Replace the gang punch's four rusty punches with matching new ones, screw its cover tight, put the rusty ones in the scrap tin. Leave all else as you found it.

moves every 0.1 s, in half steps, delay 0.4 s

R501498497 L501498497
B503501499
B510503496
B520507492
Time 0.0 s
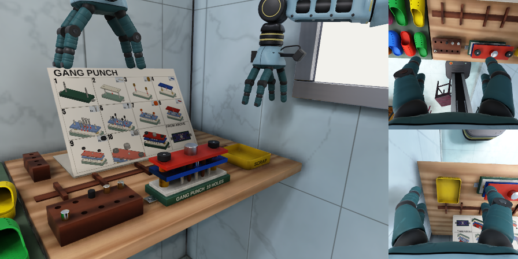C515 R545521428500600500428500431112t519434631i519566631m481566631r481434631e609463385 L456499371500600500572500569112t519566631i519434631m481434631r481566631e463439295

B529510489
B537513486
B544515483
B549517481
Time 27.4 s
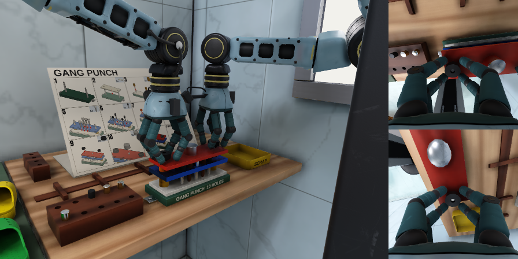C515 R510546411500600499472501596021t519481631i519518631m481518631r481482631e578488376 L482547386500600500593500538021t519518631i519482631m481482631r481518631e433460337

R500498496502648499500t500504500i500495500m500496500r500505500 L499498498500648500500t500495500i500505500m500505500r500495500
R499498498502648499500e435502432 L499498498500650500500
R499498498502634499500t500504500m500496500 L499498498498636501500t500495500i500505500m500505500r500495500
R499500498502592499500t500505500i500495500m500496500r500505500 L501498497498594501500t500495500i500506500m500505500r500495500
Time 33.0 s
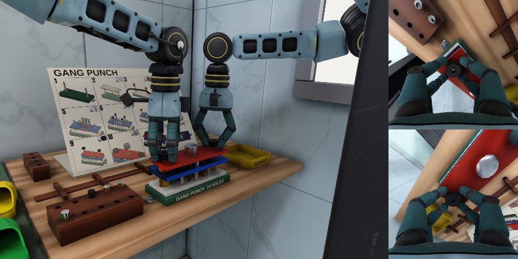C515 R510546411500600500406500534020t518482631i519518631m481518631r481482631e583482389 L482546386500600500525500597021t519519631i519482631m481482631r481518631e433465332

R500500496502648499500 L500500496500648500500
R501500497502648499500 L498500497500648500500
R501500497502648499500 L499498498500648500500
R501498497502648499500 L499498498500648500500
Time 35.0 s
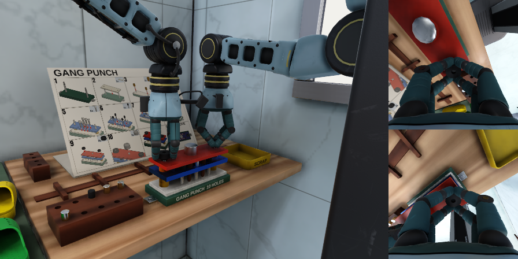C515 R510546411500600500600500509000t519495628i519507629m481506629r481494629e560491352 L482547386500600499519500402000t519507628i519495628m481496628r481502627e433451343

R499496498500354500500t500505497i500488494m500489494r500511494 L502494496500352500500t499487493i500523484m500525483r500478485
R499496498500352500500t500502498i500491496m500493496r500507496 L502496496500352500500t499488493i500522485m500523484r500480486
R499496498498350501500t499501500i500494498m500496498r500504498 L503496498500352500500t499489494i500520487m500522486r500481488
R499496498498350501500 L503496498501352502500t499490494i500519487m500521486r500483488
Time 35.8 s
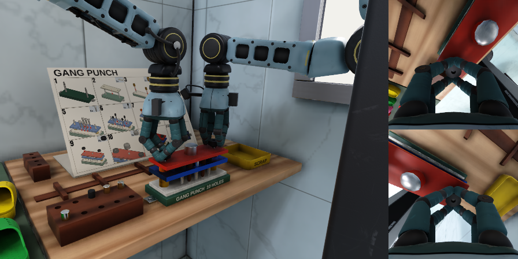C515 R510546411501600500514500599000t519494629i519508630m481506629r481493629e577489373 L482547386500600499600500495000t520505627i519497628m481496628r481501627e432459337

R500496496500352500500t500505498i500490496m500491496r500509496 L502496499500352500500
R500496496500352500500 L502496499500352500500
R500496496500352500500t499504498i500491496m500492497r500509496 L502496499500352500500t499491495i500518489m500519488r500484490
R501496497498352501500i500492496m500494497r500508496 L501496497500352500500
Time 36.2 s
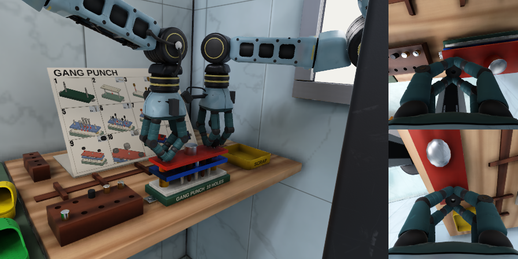C515 R510546411500600500445500583000t519494629i519507630m481506629r481493629e581485382 L482547386500600500578500563000t520506628i519497628m481496628r481501627e433463335

R501498497497354499500t499503499i500493497m500495497r500507497 L499496498500350500500
R501498497499354498500t499503499i500494497r500506497 L499496498501350502500t499490495r500483489
R501498497500354500500m500495498 L499498498501352502500t499488494i500521487m500522487r500481488
R501498497500352500500i500493497m500494498r500507498 L499498498501352502500
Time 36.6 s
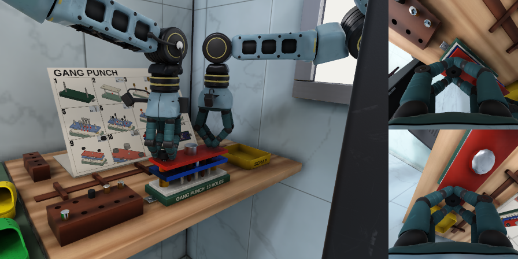C515 R510546411500600501400500505000t519494629i519507630m481506629r481493630e584479394 L482547386500600500496500600000t520506628i519497628m481496628r481501627e435469330

R501498497500354500500t500504498m500493497r500507497 L499500498500354500500
R501498497500354500500 L498500497500354500500
R501498497500354500500t500504499m500494497r500506497 L500500496500354500500t499489495i500519489m500520488
R499498498500354500500t499503499i500494497m500495498 L500498496501352502500i500518489m500519488r500482489
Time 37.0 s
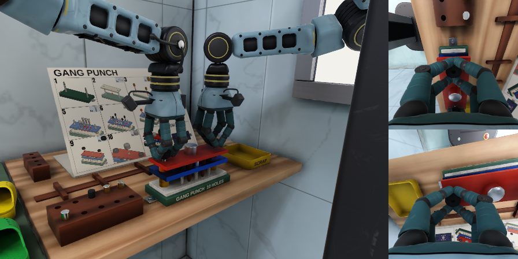C515 R510546411500600500429500430000t519494630i519507630m481506629r481493629e584473401 L482546386500600500424500564000t520506628i519497628m481496628r481502627e438474326

R499498498500352500500r500506498 L501498497501352502500i500517490m500518489r500483490
R500498500500364500500t499502499i500495498m500496498r500505498 L500500496501364502500t499493497i500512494m500512494r500489494
R501498497500400500500t499495501i500502500m500503500r500498500 L500500496500400500500t500498500i500503499m500503499r500497499
R501498497500440500500t499485501i500513501m500514501r500487501 L500500496500450500500t500502500i500499500m500499500r500501500
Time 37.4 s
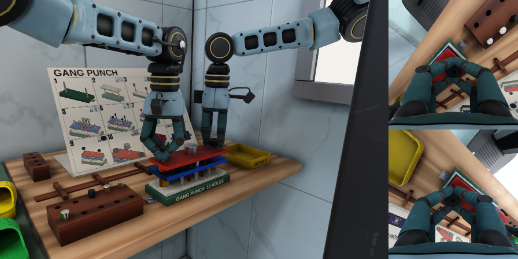C515 R510546411500600500503500400000t519494630i519507630m481506629r481493629e584469407 L482546386500600500401500488000t520506628i519497628m481497628r481502628e442479321

R501498497500476500500t500481501i500518501m500519501r500481501 L500498496500512500500t500503500i500497500m500497500r500503500
R499498498500496500500t500482501i500519501m500519501r500481501 L501498497500562500500t500507500i500492500m500492500r500509500
R501498497500506500500t500491500i500511500m500512500r500489500 L501498497502592499500t499520501i500480500m500478501r500523501
R501498497500508500500t500497500m500505500r500495500 L501498497500604500500t499524502i500477500m500474501r500526501
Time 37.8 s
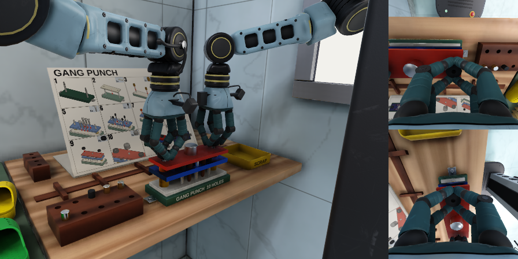C515 R510546411500600500567500426000t519492630i519508630m481508630r481492630e583465410 L482546386500600500432500426000t520507629i519496629m481495629r481503628e447483318

R501498497500510500500i500501500r500499500 L501498497500606500500t499515502i500481501m500479501r500522501
R499498498500510500500 L498500497500606500500t499503501i500493501m500493501r500507501
R499500498500510500500 L498500497500606500500i500500501m500501501r500499501
R498500497500508500500 L499500498500596500500
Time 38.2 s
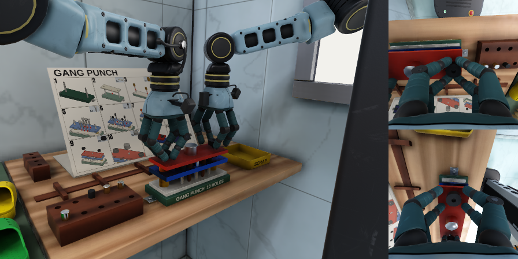C515 R510546411500600500570500429038t519473631i519527631m481527631r481474631e583465410 L482546386500600500413500450020t519519629i519484630m481483630r481516629e444480320

R493500492502508499500 L502498503500568500500
R489498490502506499500 L505498509499538498500
R485498486500508500500 L506498515499518498500
R484498484500508500500 L507498517500510500500
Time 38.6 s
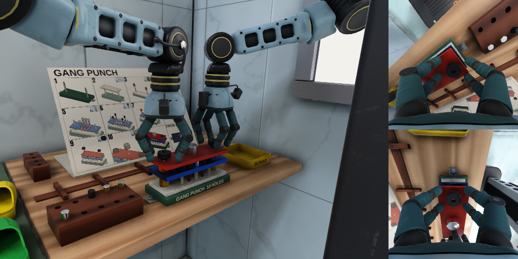C515 R510546411500600500566500425038t519473631i519527631m481527631r481473631e583466410 L482546386500600500400500508039t518527631i519472631m481471631r481528631e440477323

R484498484500508500500 L506498518500508500500
R486498487500506500500 L505500513
hold
Rt500508500i500492500m500493500r500508500 L502500503t500492500i500508500m500505500r500492500
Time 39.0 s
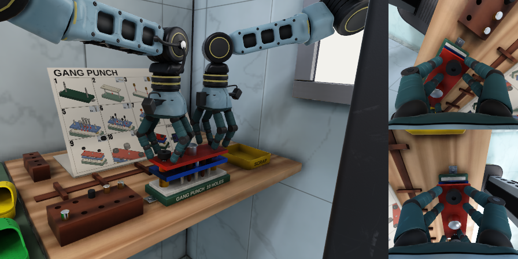C515 R509546410500600500563500422038t519473631i519527631m481527631r481473631e581467409 L483546388500600500405500531038t518527631i519473631m481473631r481527631e441475326

R498500497t500506499i500491498m500492499r500508499 Lt500490500i500510500r500490500
Rt500501500i500499500m500500501r500501500 Lt500496500i500505500m500506500r500495500
Rt500504500i500498500m500496500r500504500 L501500497i500505500m500506500r500495500
R501500497t500499501i500501501m500497501 Li500499500m500505500
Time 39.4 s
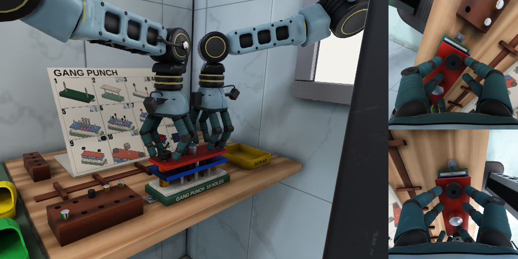C515 R507546408500600500560500420038t519473631i519527631m481527631r481473631e580468409 L484546390500600499406500534037t518527631i519473631m481473631r481527631e442475328

Lt500489497i500515495m500515495r500486495
Rm500496500r500503500 Lt500474489i500536481m500534481r500466481
Rt500517494i500475490m500478490r500522491 Lt500463478i500549461m500545462r500455462
Rt500532484i500456473m500460473r500540474 Lt500465479i500548463m500534471r500466471
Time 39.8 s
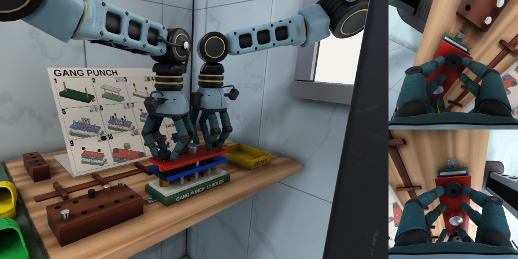C515 R506546408500600500560500420028t519479631i519522631m481522631r481479631e579468409 L484546390500600499406500534026t518522631i519480631m481480631r481519631e442475328

Rt500504499i500493498m500495499r500504499 Lt500470484i500544469m500528479r500473479
Rt500516493i500473487m500486493r500513493 Lt501473486i500541472m500525482r500476482
R501500497t500527486i500458472m500472480r500528480 Lt501474487i500540474m500523484r500477484
Rt500529484i500457471m500470477r500530477 Lt500475488i500539476m500522485r500478485
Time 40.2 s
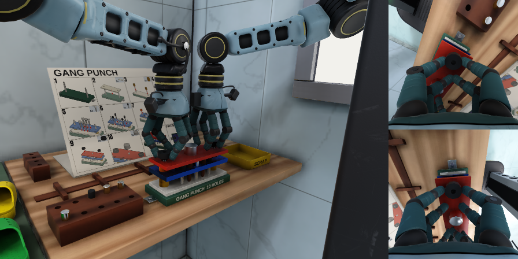C515 R507546408500600500560500420023t519481631i519519631m481509628r481491628e580468409 L484547390500600499406500534021t518518630i519481631m481495626r481504625e442475328

Rt500527486i500458473m500472479r500528479 Li500538476
Rt500525488i500460476m500474482r500526482 Lt500476489i500538477m500521486r500479486
Rt500524489i500461477r500525483
Rm500475483r500524483
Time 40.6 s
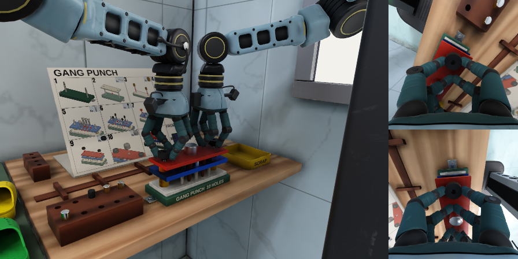C515 R507546408500600500560500420021t519482630i519519630m481505626r481495626e580468409 L484547390500600499406500534021t519518630i519481631m481494626r481504625e442475328

Rt500523490i500462478m500476484r500524484 Lt500477489i500537478m500520487r500480487
R500496496r500523485 L501494497
R500490496i500463479m500477485 L501490497i500536478
R501484497t500522490 L501484497i500537478
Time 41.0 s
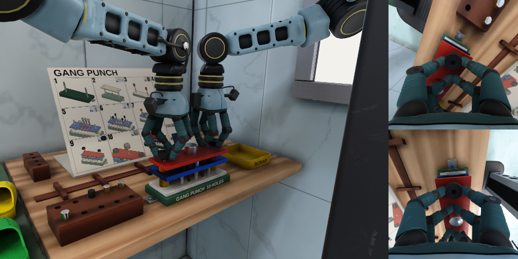C515 R507546408500600500560500420021t519482629i519519631m481505626r481495627e580468409 L484547390500600499406500534021t519518630i519481631m481494626r481504626e442475328

R501478497i500464480m500478486r500522486 L500480496
R501476497 L500476496
R501474497t500522491i500465481 L500472496
R501478497m500479486r500521486 L499478498
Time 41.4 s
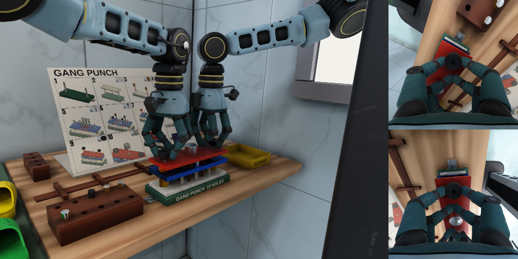C515 R506546408500600500560500420021t519482630i519519630m481505626r481495627e580468409 L484546390500600499406500534021t519518630i519481631m481494626r481504626e442475328

Rt500521491 L499486498
Rm500479487r500521487
hold
R498498497
